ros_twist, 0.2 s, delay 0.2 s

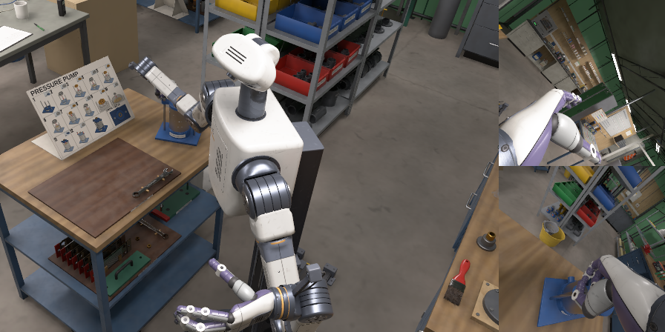R 136 -807 171, -6 6 -100, -79 -61 1, 0, tips 25 44 100, 19 55 106, 7 45 63, -10 43 56, -22 42 51. L 290 474 594, 74 -65 15, -66 -75 2, 96, tips 15 12 123, 21 -106 124, 4 -106 125, -13 -107 122, -28 -104 102. Base. Camera 437 986 1324, -29 -72 -63, -95 29 11

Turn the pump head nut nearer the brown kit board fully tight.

right_twist: {linear: {x: -0.006, y: 0.006, z: 0.010}, angular: {x: 0.00, y: 0.00, z: 0.00}}
right_gripper: {position: 0.000}
right_thumb: {thumb_x: 0.002, thumb_y: -0.044, thumb_z: 0.022}
right_index: {index_x: -0.009, index_y: 0.054, index_z: 0.030}
right_middle: {middle_x: 0.000, middle_y: -0.005, middle_z: 0.025}
right_ring: {ring_x: 0.001, ring_y: -0.002, ring_z: 0.018}
right_little: {little_x: 0.002, little_y: -0.001, little_z: 0.011}
left_twist: {linear: {x: 0.000, y: 0.000, z: 0.000}, angular: {x: 0.00, y: 0.00, z: 0.00}}
left_gripper: {position: 0.096}
left_thumb: {thumb_x: 0.000, thumb_y: 0.000, thumb_z: 0.000}
left_index: {index_x: 0.000, index_y: 0.000, index_z: 0.000}
left_middle: {middle_x: 0.000, middle_y: 0.000, middle_z: 0.000}
left_ring: {ring_x: 0.000, ring_y: 0.000, ring_z: 0.000}
left_little: {little_x: 0.000, little_y: 0.000, little_z: 0.000}
cmd_vel: {linear: {x: 0.001, y: 0.000}, angular: {z: 0.00}}
